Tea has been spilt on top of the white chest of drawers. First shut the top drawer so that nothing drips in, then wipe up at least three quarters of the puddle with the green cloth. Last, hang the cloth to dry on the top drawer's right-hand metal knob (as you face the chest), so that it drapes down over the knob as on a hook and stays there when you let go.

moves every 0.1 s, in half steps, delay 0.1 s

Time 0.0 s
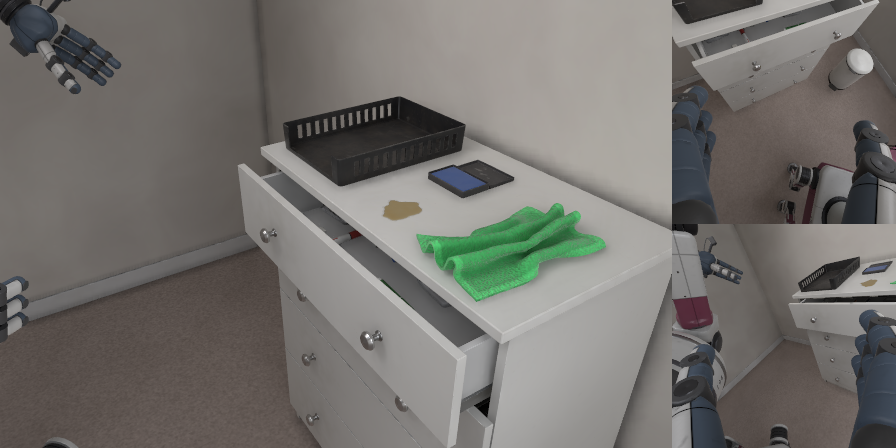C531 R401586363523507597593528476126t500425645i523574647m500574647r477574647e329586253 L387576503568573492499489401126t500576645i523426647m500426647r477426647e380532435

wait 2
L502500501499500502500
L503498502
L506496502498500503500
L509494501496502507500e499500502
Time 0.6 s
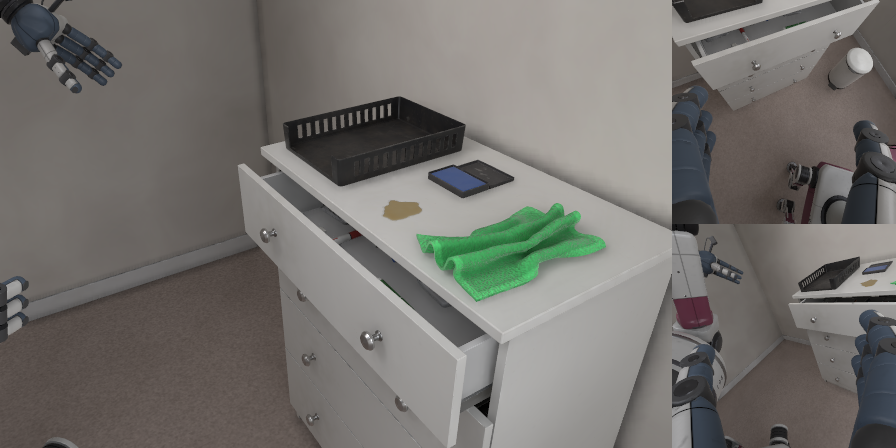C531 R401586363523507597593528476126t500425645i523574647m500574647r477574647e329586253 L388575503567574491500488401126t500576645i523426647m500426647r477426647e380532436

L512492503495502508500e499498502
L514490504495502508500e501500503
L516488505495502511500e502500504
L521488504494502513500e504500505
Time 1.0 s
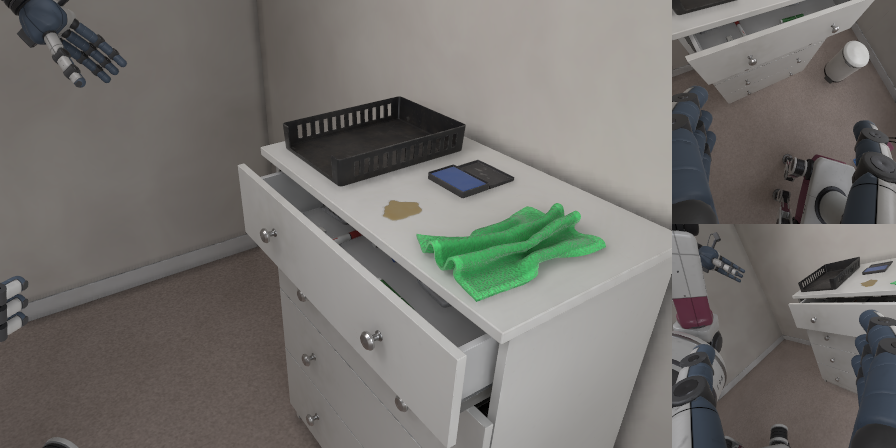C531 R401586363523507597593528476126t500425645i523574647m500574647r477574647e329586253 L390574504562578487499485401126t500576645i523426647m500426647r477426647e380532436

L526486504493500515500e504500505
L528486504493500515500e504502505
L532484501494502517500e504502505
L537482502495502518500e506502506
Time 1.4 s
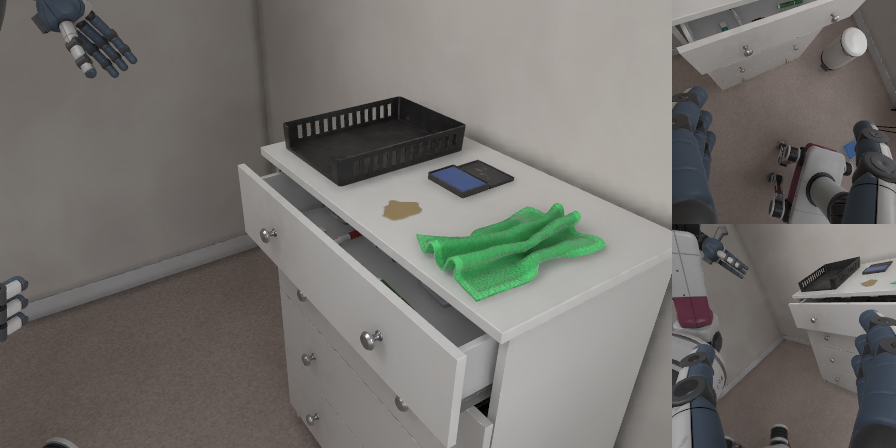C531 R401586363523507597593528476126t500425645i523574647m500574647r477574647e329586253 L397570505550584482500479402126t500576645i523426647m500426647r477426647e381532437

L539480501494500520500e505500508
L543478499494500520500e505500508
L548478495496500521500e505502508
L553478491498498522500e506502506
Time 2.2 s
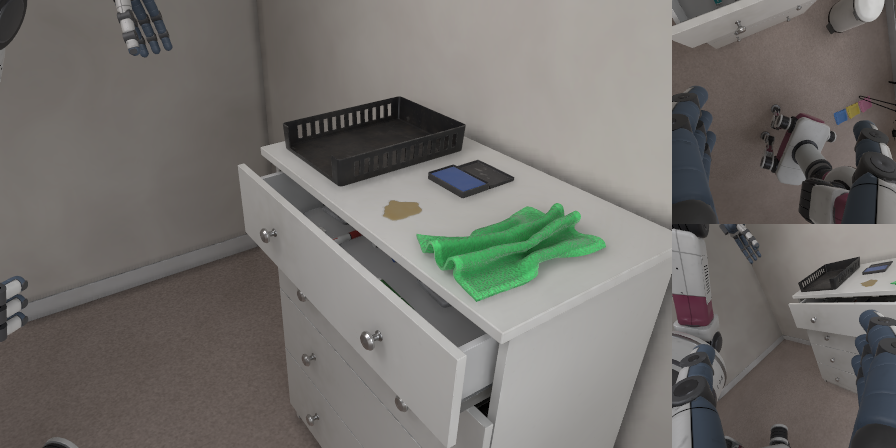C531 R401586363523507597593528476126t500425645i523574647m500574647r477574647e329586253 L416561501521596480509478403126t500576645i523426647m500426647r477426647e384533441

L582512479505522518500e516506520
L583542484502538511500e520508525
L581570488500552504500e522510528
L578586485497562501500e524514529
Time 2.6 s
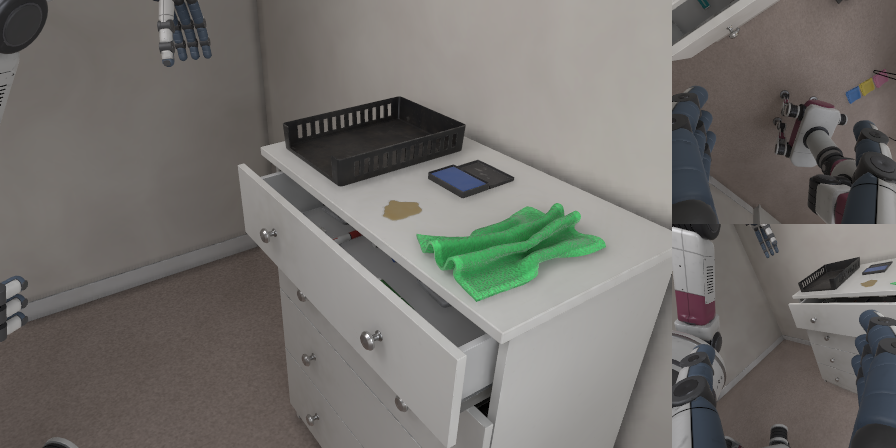C531 R401586363523507597593528476126t500425645i523574647m500574647r477574647e329586253 L436569497504598480486481403126t500576645i523426647m500426647r477426647e389535446

L578590478494568498500e525516532
L577590468492572495500e525516532
L575588460490574489500e521516530
L574586447488574485500e521516530
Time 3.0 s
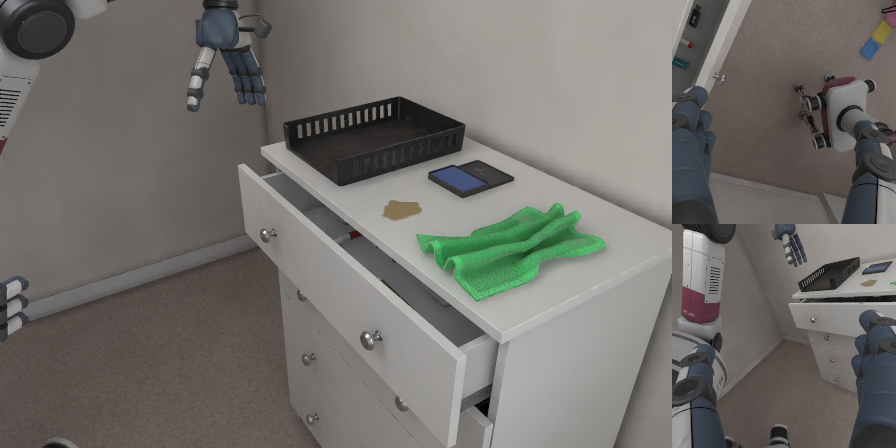C531 R401586363523507597593528476126t500425645i523574647m500574647r477574647e329586253 L452588490495597475438478425126t500576645i523426647m500426647r477426647e395539453

L574582436486574481500e522518528
L570576426483574478500e520518532
L570566416482574472500e517518532
L569554406478574467500e517520532
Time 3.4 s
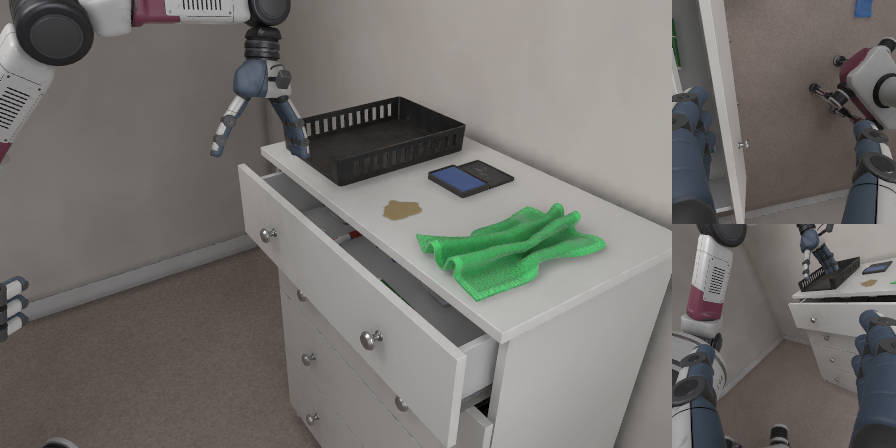C531 R401586363523507597593528476126t500425645i523574647m500574647r477574647e329586253 L466603476493595469408482465126t500576645i523426647m500426647r477426647e398543458

L563540398477574462500e517518530
L560526391476572456500e516518531
L557508387473570452500e512520534
L555490383472566447500e511520535
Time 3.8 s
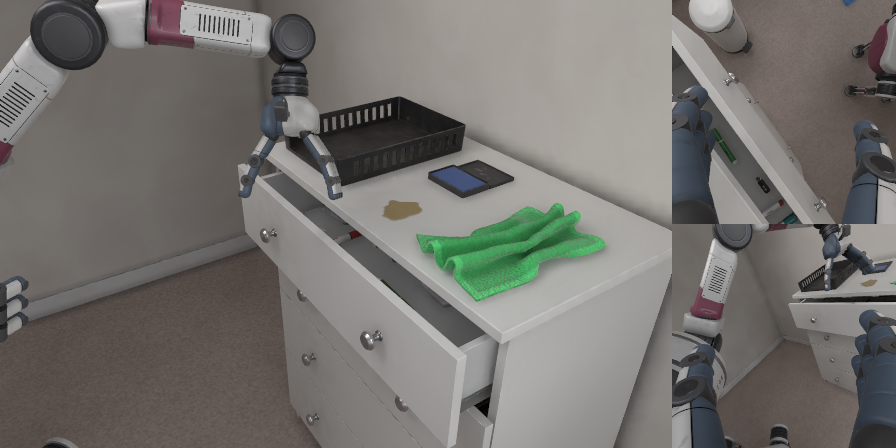C531 R401586363523507597593528476126t500425645i523574647m500574647r477574647e329586253 L481610450500588453404513525126t500576645i523426647m500426647r477426647e403548466

L551470383471562441500e505518536
L546448387471558437500e504518535
L540424395470552431500e506516535
L534410405468546430500e503518537
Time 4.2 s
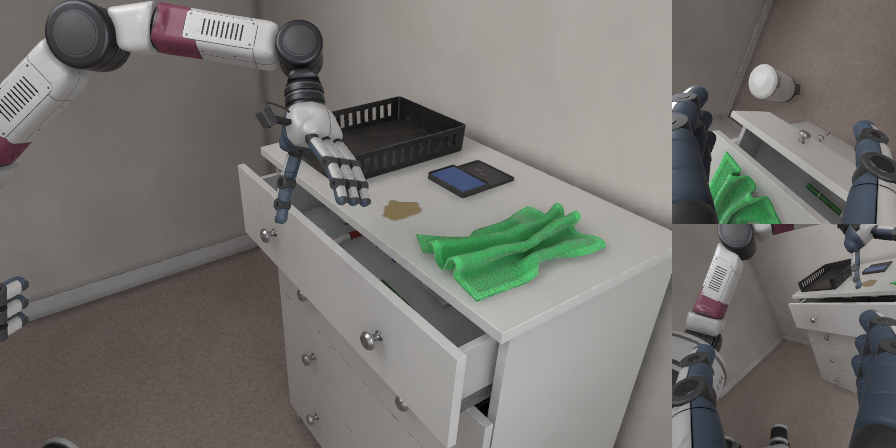C531 R401586363523507597593528476126t500425645i523574647m500574647r477574647e329586253 L491601428510576436433553552126t500576645i523426647m500426647r477426647e405552471

L520412423470542436500e509526541
L499446450475538453500e511538550
L472500477484536476500e516554560
L451540502492534495500e515566569
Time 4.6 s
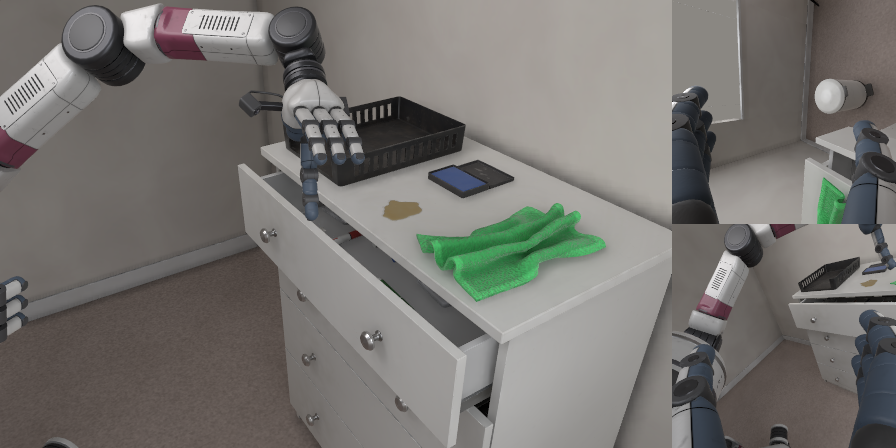C531 R401586363523507597593528476126t500425645i523574647m500574647r477574647e329586253 L493586414515557419476582553126t500576645i523426647m500426647r477426647e407557479

Re499500502 L444554521494532501500e511574573
L448542533489524502500e501582577
L462512533463502514500e489592588
L484470533428472539500e471600598
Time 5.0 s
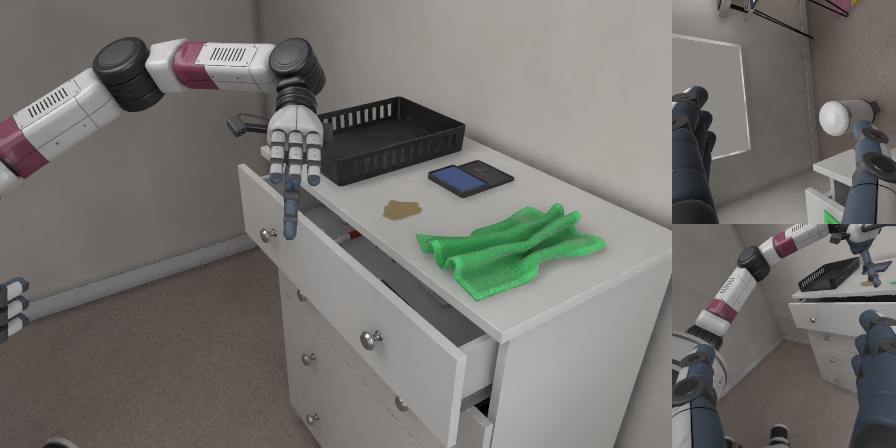C531 R401586363523507597593528476126t500425645i523574647m500574647r477574647e329585253 L482595418499549413486586549126t500576645i523426647m500426647r477426647e409573495

L510442551404450565500e453602600
L529430585395442583500e433594598
L535440624396444593500e420584589
L533464653401448596500e406570580
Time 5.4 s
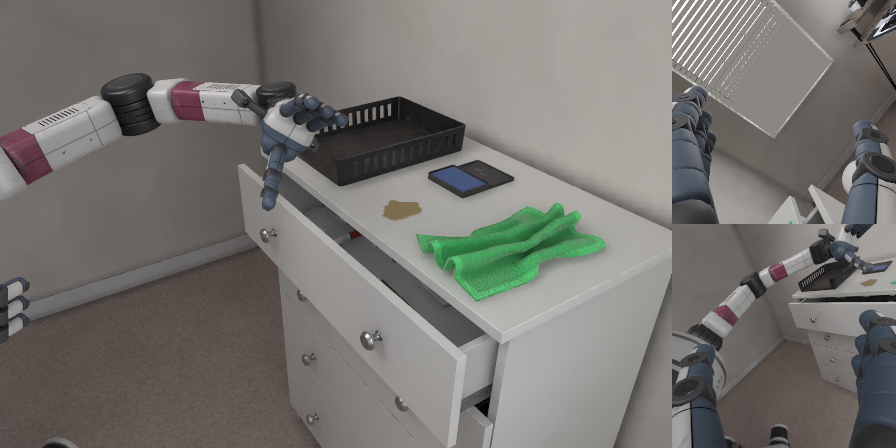C531 R401586363522507597593528476126t500425645i523574647m500574647r477574647e329585253 L486580436532483407433566465126t500576645i523426647m500426647r477426647e395597520

L523494666406452599500e393556572
L506526667412458601500e384542564
L484552656418464600500e380526552
Re501500498 L464574631423466596500e380512540
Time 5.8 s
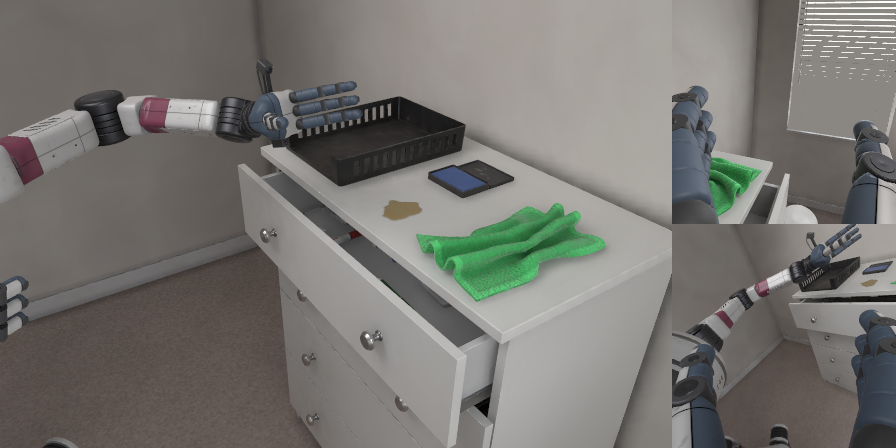C531 R401586363522507597593528477126t500425645i523574647m500574647r477574647e329585253 L489583472577474442436474427126t500576645i523426647m500426647r477426647e370606534

Re501500498 L453584596435470591500e396500526
L462588549455478583500e436496511
L489580507473482568500
L514568474491488556500
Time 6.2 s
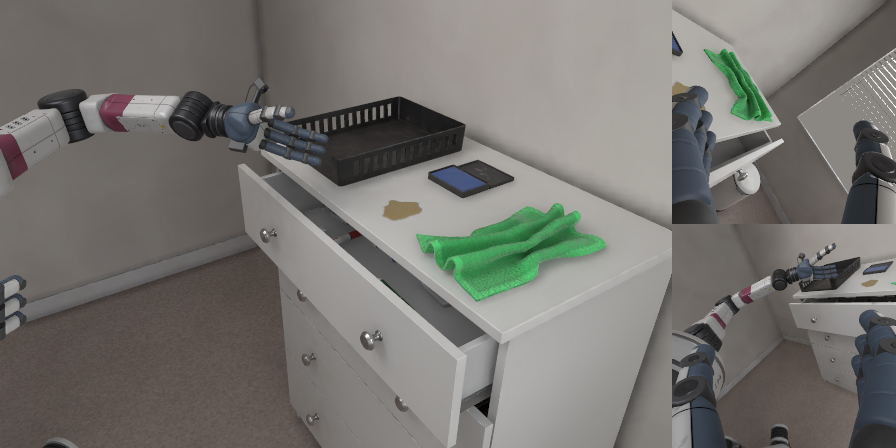C531 R401586363523507597593528476126t500425645i523574647m500574647r477574647e329586253 L482602485592509462483423438126t500576645i523426647m500426647r477426647e356606538

L526546459505490544500
L529532454514492537500
L529522454519490533500
L523512460521488530500
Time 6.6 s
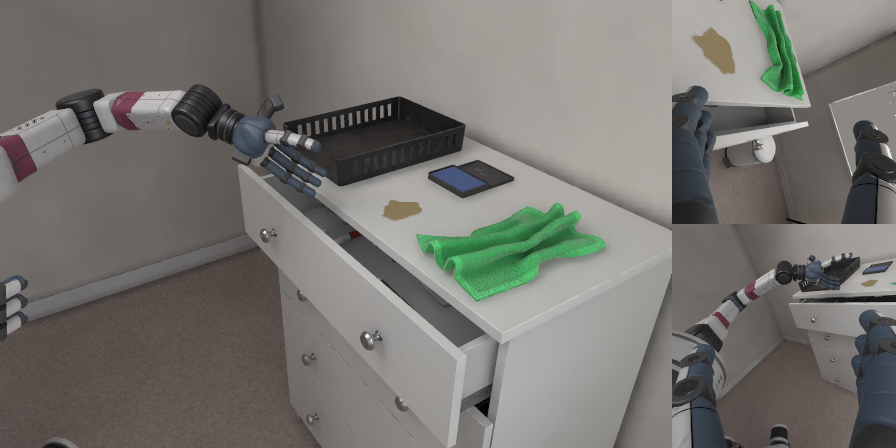C531 R401586363523507597593528476126t500425645i523574647m500574647r477574647e329586253 L488611477587539471510427432126t500576645i523426647m500426647r477426647e370605534

L514500466523488527500e573474471
L507492474524486525500e565464468
L503482481524484522500e560458465
L497478486526482519500e553460465
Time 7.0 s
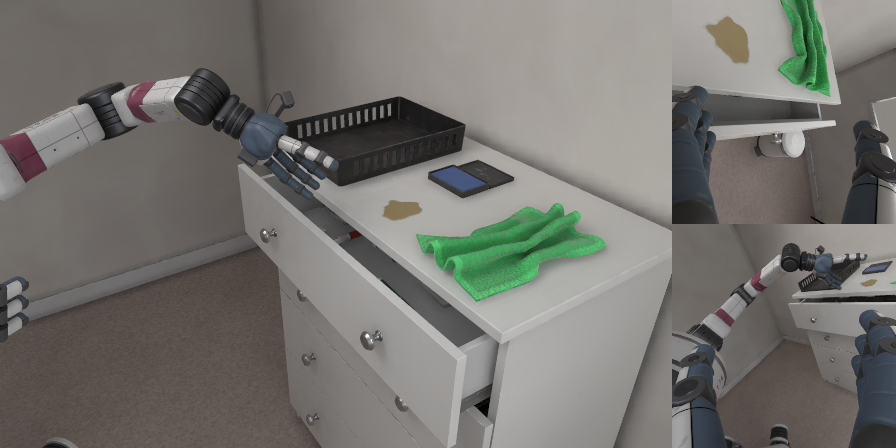C531 R401586363523507597593528476126t500425645i523574647m500574647r477574647e329586253 L490610471581558488529443423126t500576645i523426647m500426647r477426647e384598527

L491470492525480516500e546458465
L487464494525480513500e539452465
L484460495526480512500
L483458494525480509500
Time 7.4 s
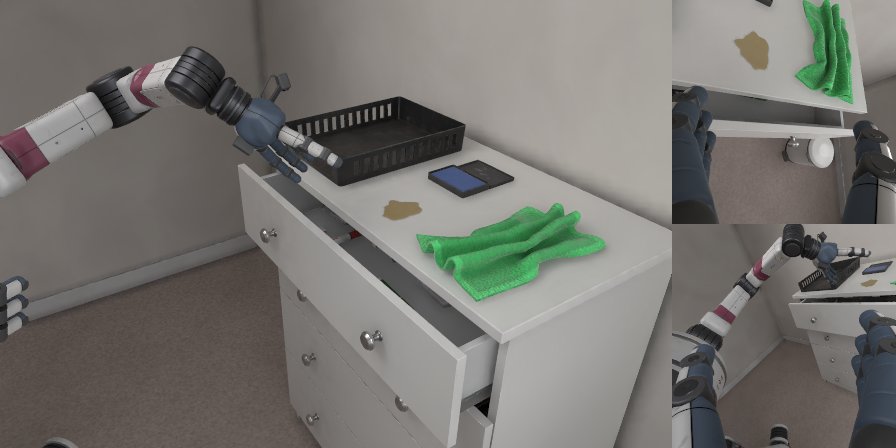C531 R401586363523507597593528476126t500425645i523574647m500574647r477574647e329586253 L487603470575565508544459420126t500576645i523426647m500426647r477426647e391591522

L482458491525480509500
L484462485522484509500e527448458
L488474474521490508500e525452457
L493486467518494509500e524462458
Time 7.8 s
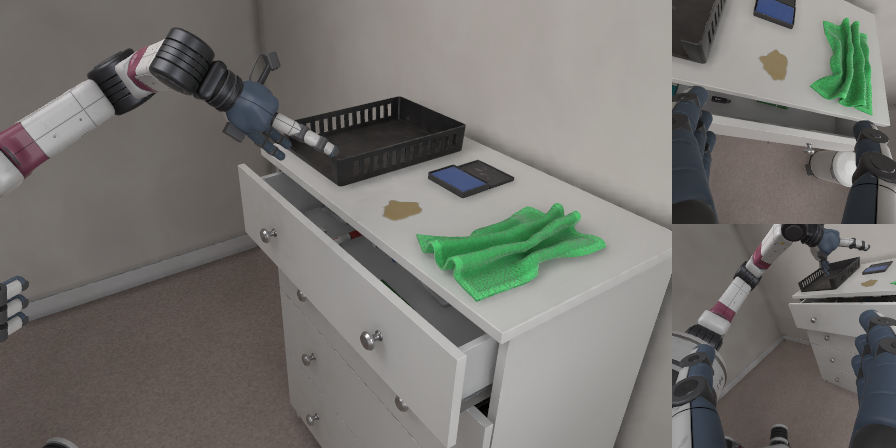C531 R401586363522507597593528476126t500425645i523574647m500574647r477574647e329586253 L483594467568567530556479420126t500576645i523426647m500426647r477426647e399579511

L499500464515498510500e523468460
L502504463514502509500e521474463
L502510463511504509500e519480467
L505514465508506510500e517484470
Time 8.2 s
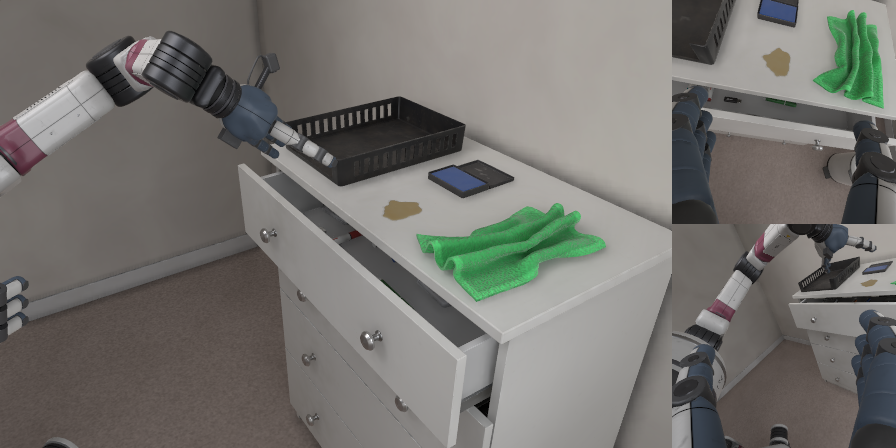C531 R401586363522507597593528476126t500425645i523574647m500574647r477574647e329586253 L483595459564568537557491418126t500576645i523426647m500426647r477426647e403573503

L505514470507506507500e513486475
L502510475506506506500e511488479
L501510479506504506500e509490482
L503508483504502505500e507492485
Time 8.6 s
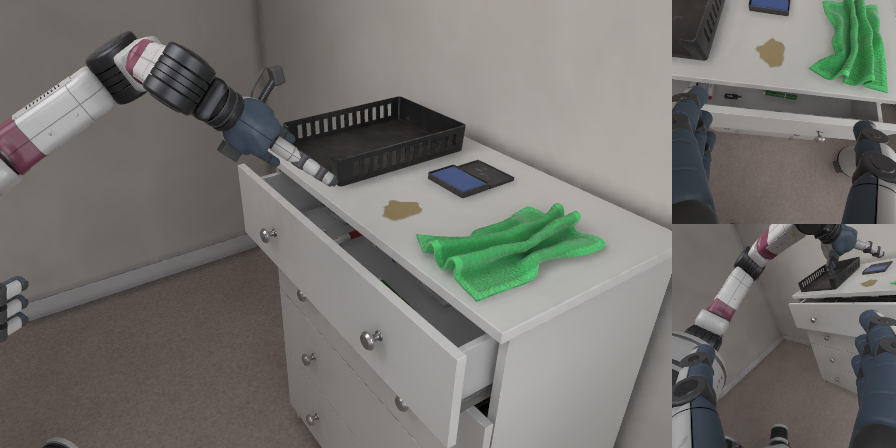C531 R401586363523507597593528476126t500425645i523574647m500574647r477574647e329586253 L484597454562569538555497416126t500576645i523426647m500426647r477426647e405571499

L503506488e506494490
L500504493502502501500e502496494
L499502497
hold
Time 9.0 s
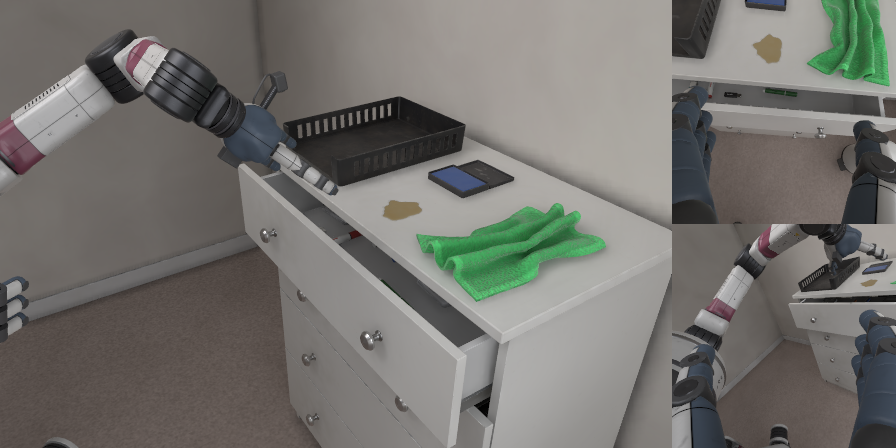C531 R401586363523507597593528476126t500425645i523574647m500574647r477574647e329586253 L484598452561569539554500416126t500576645i523426647m500426647r477426647e406569496

hold
R503504499 L502506501
R506518499501500503500e507512497 L504522500501500503500e503506499
R508538498e513526494 L508544498e508518498
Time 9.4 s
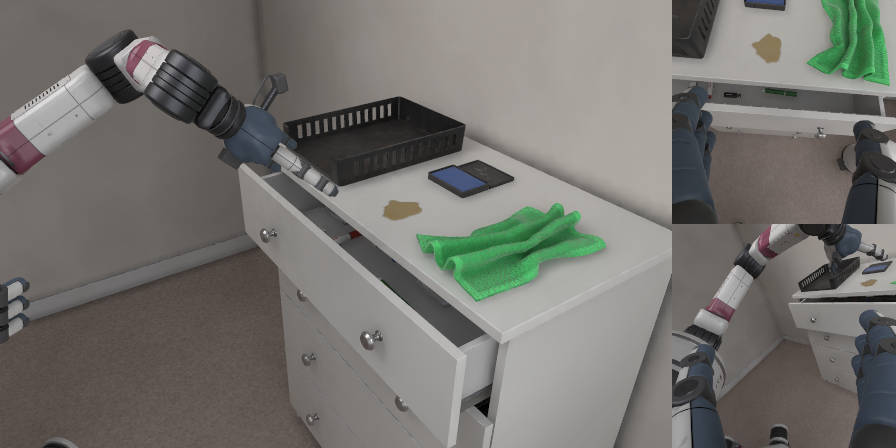C531 R401587363522507597593528477126t500425645i523574647m500574647r477574647e330587253 L484600452560570539553501415126t500576645i523426647m500426647r477426647e407570496

R511554498501500503500e515544491 L509560496501500503500e514532504
R508558498501500503500e515552488 L507562500501500503500e516540508
R500548500e512550489 L499548502e514538509
R494540501e509548489 L496538500e514538509
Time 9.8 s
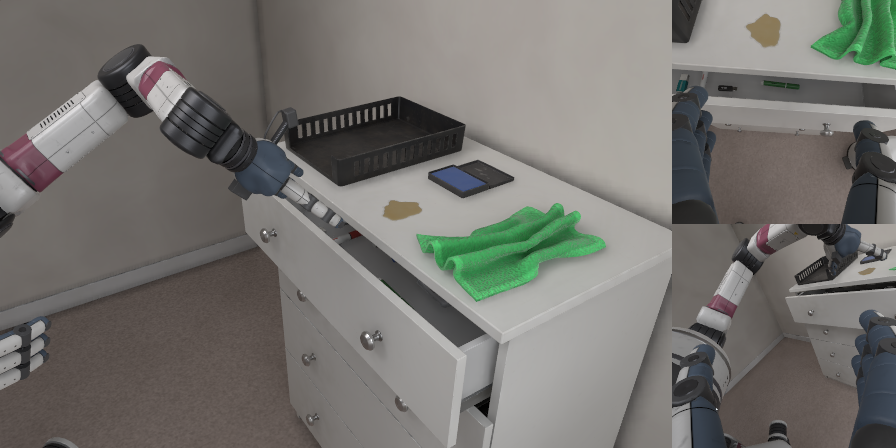C531 R404598363522507597592531476126t500425645i523574647m500574647r477574647e332594252 L486613452559571539553502415126t500576645i523426647m500426647r477426647e410576496

R497538501e508548491 L498536499e514540509
R497538501499500497500e509554489 L497534501498500499500e518554513
R492530502e507562488 L493524503499500497500e524566515
R489516502500500496500e506552490 L493508503499498497500e521558511
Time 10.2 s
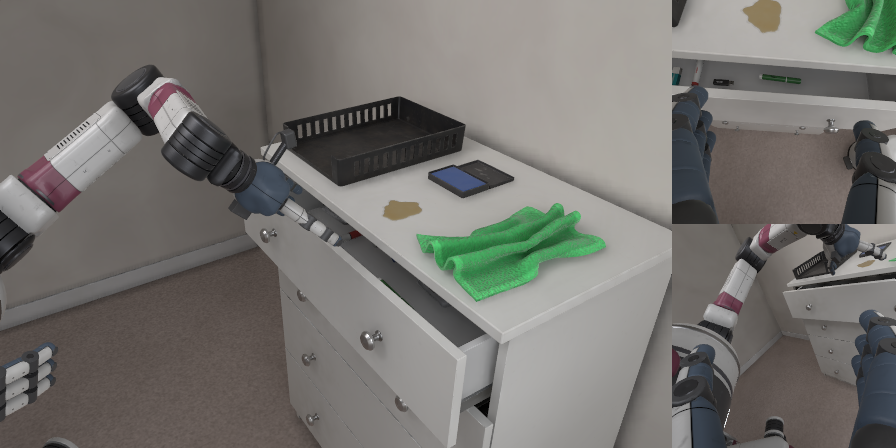C531 R403607363523507597593529476126t500425645i523574647m500574647r477574647e334605249 L485621452560570538553501415126t500576645i523426647m500426647r477426647e413586499

R492502502e503526495 L494494501499498497500e508526505
R492496502499498497500 L494492501e502508504
Le500498500
R503504499
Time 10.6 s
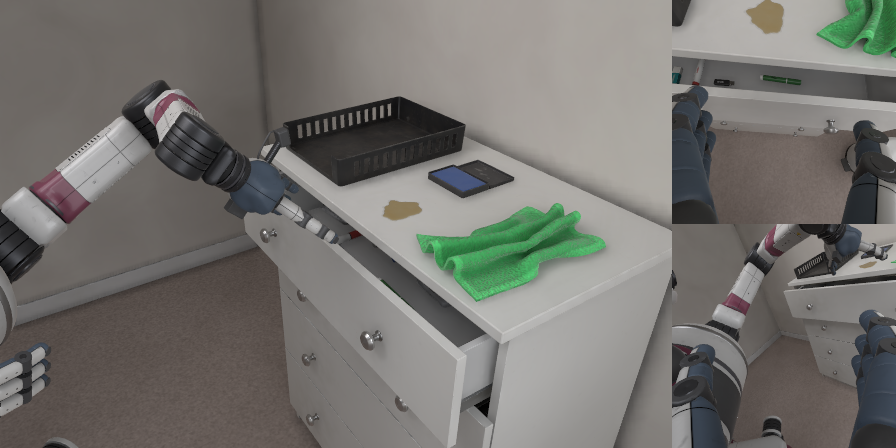C531 R400607363523507597593527476126t500425645i523574647m500574647r477574647e335612248 L483619452561569538554499416126t500576645i523426647m500426647r477426647e415593501

hold
L500510500501502498500
L495532504502502497500e509532513
L495562508504502493500e514558523
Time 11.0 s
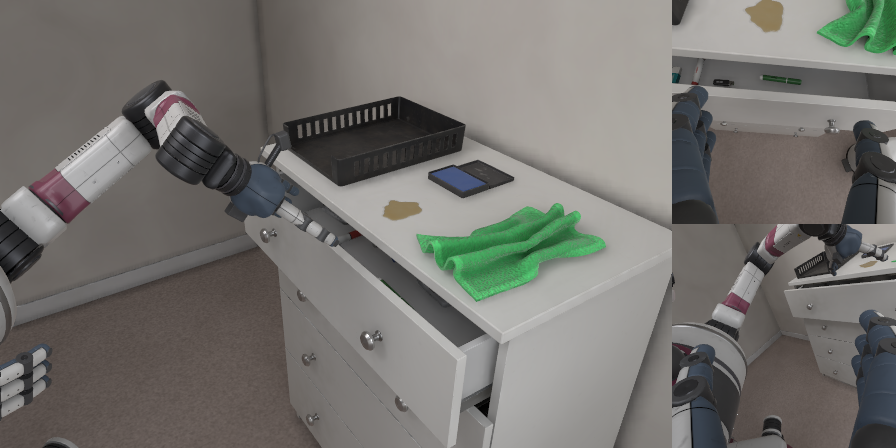C531 R401608363522507597593527477126t500425645i523574647m500574647r477574647e335612248 L483623452562568539553500415126t500576645i523426647m500426647r477426647e416595502

L496590514506502490500e511566528
L492602516507504488500e502562527
L490606515507504488500
L490606515507504488500
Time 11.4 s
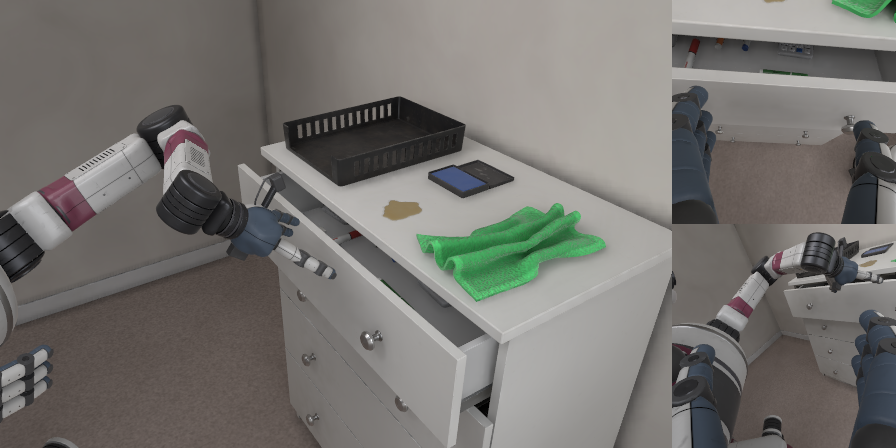C531 R401608363522507597593527476126t500425645i523574647m500574647r477574647e335612248 L483641455567562540551500414126t500576645i523426647m500426647r477426647e417606506

L492610516507504488500
R503502499 L500600519506504490500
L519570526504504493500
L539540532
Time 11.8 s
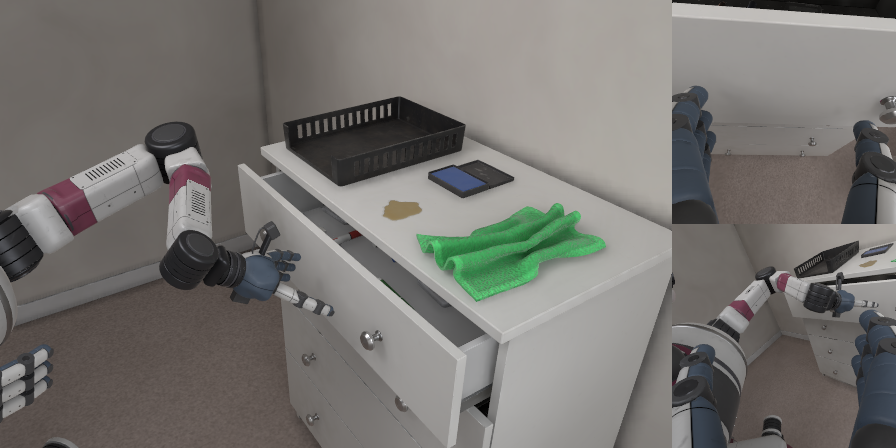C531 R401608363522507597593527476126t500425645i523574647m500574647r477574647e335612248 L483663460574553541549500413126t500576645i523426647m500426647r477426647e417617510

L548520533
L546508529500500500500
L546500529
L550500534
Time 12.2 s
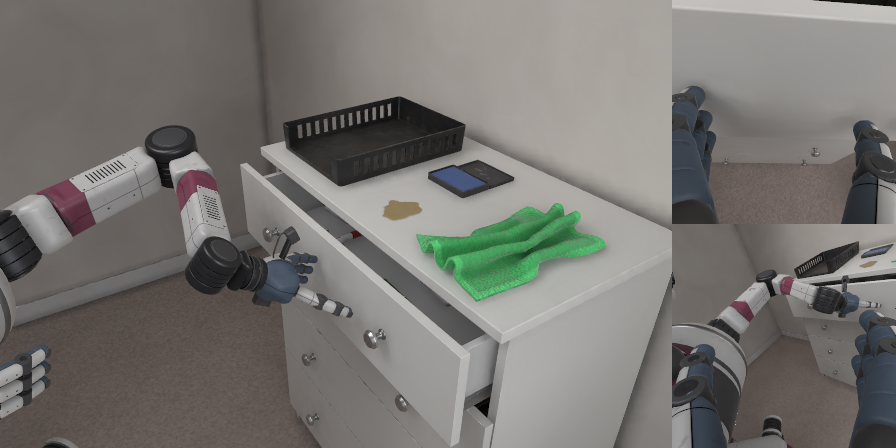C531 R401608363522507597593527477126t500425645i523574647m500574647r477574647e335612248 L492666465573553543550500413126t500576645i523424646m500426647r477426647e416619511

L550500534i500503501
L546500532
L545500531i500503502
L535500527i500504502
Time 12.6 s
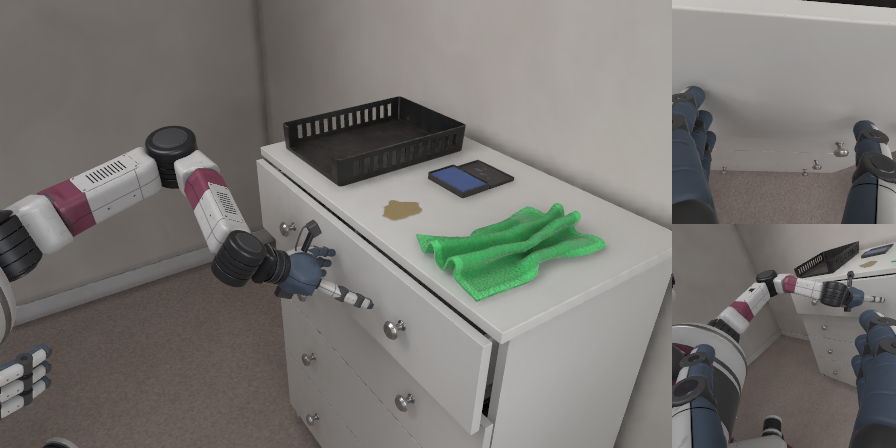C531 R401608363522507597593527477126t500425645i523574647m500574647r477574647e335612248 L500666470573553543550500414126t500576645i523424646m500426647r477426647e416619511

L522500518
hold
Li500503501
Li500503501
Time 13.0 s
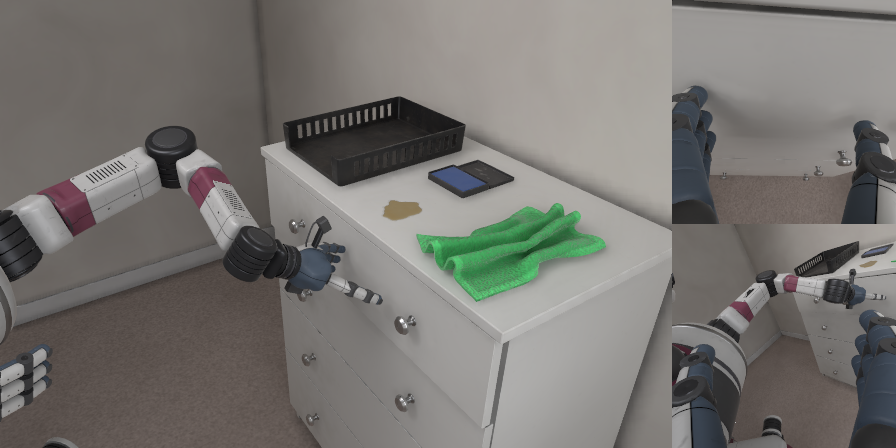C531 R401608363522507597593527477126t500425645i523574647m500574647r477574647e335612248 L503666473574553543550501413126t500576645i523426647m500426647r477426647e415619512

L505500503
L508500505
L512500507
L514500509i500504502
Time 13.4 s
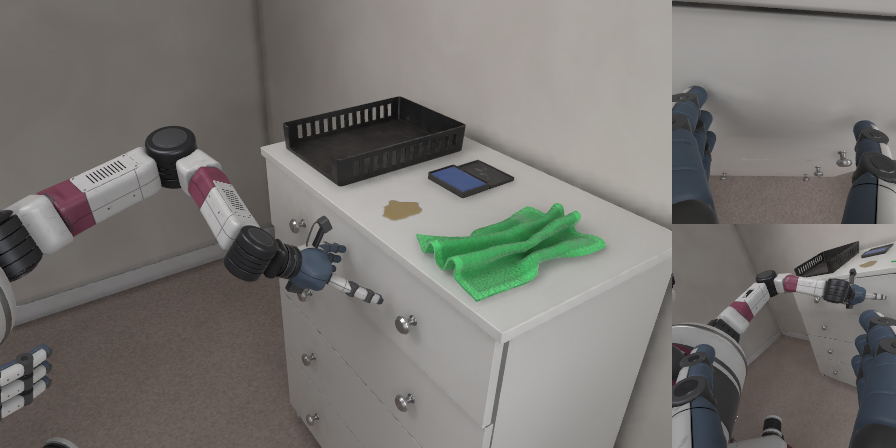C531 R401608363522507597593527477126t500425645i523574647m500574647r477574647e335612248 L504666473574553542550501413126t500576645i523425646m500426647r477426647e415619512

L514500509
L512500507
L515500510
L518500513i500505502
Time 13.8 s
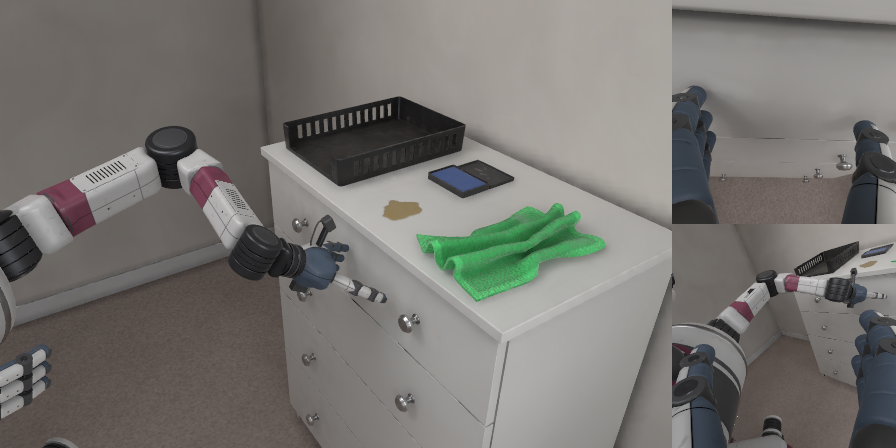C531 R401608363522507597593527477126t500425645i523574647m500574647r477574647e335612248 L505666474573553543550500414126t500576645i523425646m500426647r477426647e416619511

L499502502500504500500i500506502
hold
hold
Li500501500
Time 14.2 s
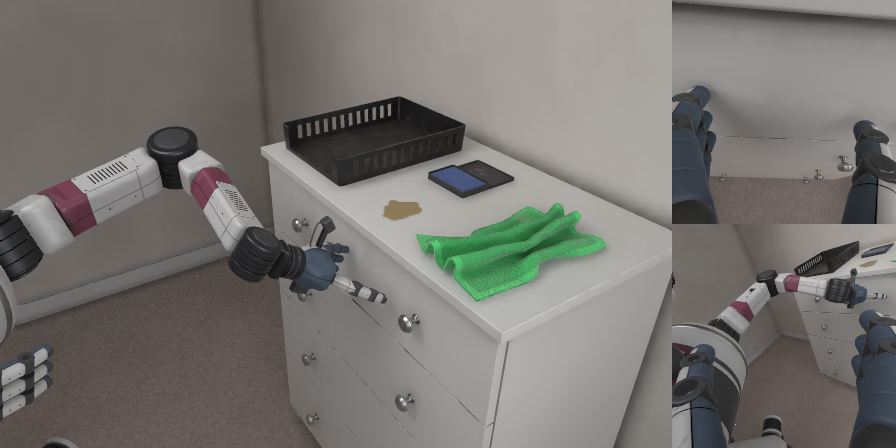C531 R401608363522507597593527477126t500425645i523574647m500574647r477574647e335612248 L505666474573552543551500414126t500576645i523428647m500426647r477426647e416619511

hold
hold
L489480488t500491500i500508500m500509500r500509500
L477460473499504502500t500488500i500512500m500512500r500512500
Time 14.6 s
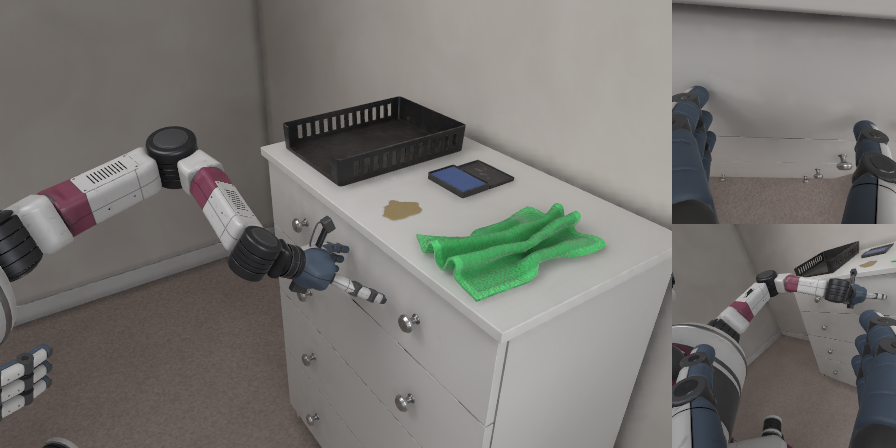C531 R401608363522507597593527477126t500425645i523574647m500574647r477574647e335612248 L505666474574553543550500413126t500576645i523427647m500426647r477426647e416619511

L472442458t500489500m500511500r500511500
L478432453500504504500t500498501i500499500m500499500r500499500
L498422451497504508500t500490502i500504501m500504501r500504501
L517416454496504510500t500500499i500502500m500502500r500502500
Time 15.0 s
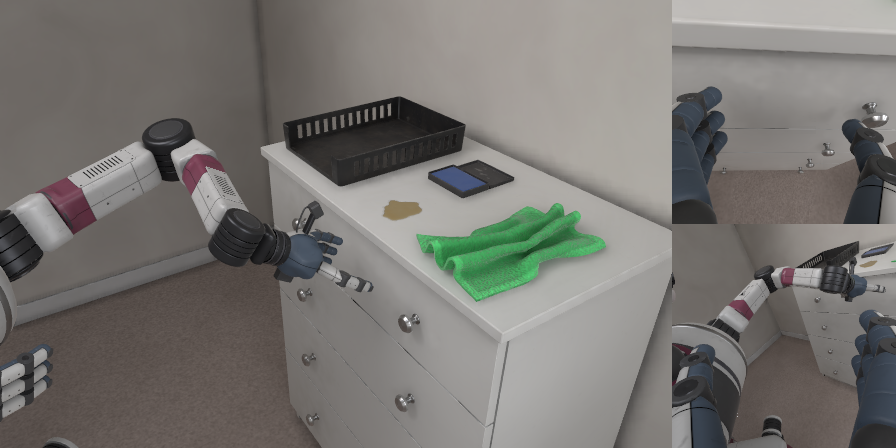C531 R401608363522507597593527477126t500425645i523574647m500574647r477574647e335612248 L500651464573555540547501412111t500565646i523436647m500436647r477436647e417612509

L530412453495506508500t500499498e525474464
L536412454494506510500t500499500e527478461
L541416457494506510500t500487502i500506501m500506501r500506501e526470455
L547416456495508508500t500498501i500501500m500501500r500501500
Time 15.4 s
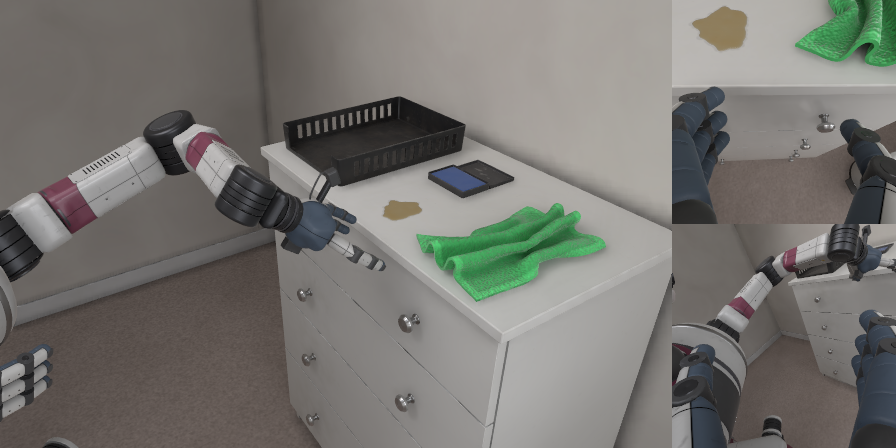C531 R401608363522507597593528477126t500425645i523574647m500574647r477574647e335612248 L507635455570562535544500410105t500562646i523440647m500439647r477439647e421607502

L561428460495508508500t500492500i500505500m500504500r500504500
L576444466496506507500t500506498i500497499m500497499r500497499
L590466474498506503500
L597484481500506500500
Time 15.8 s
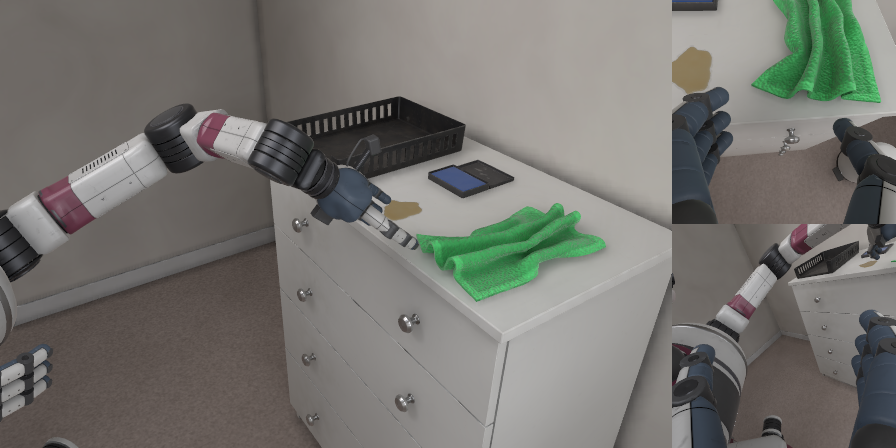C531 R401608363522507597593527476126t500425645i523574647m500574647r477574647e335612248 L523620446568568528539500408101t500560646i523441647m500441647r477441647e429599484

L598498487501506498500
L590504488
L571504493502504497500i500499500
L547502497
